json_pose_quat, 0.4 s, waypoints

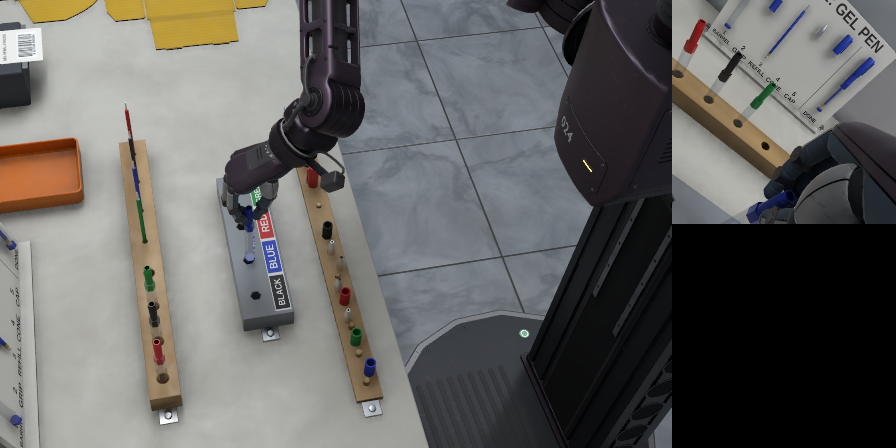R 512 -98 138, 2 0 -100, 99 -11 2, 3, tips 13 32 105, 20 50 105, 5 46 105, -8 34 53, -18 33 48. Base. Camera 670 664 1146, -21 -57 -80, -96 27 6
{"arm": {"position": [0.512, -0.098, 0.138], "rotation": [0.006, 0.744, 0.668, 0.006], "gripper": 0.003, "thumb": [0.013, 0.032, 0.105], "index": [0.020, 0.050, 0.105], "middle": [0.005, 0.046, 0.105], "ring": [-0.008, 0.034, 0.053], "little": [-0.018, 0.033, 0.048]}, "base": [0.000, 0.000, 0.000]}

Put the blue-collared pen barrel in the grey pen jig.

{"arm": {"position": [0.513, -0.099, 0.130], "rotation": [0.004, 0.740, 0.672, 0.008], "gripper": 0.000, "thumb": [0.013, 0.035, 0.103], "index": [0.020, 0.048, 0.105]}}
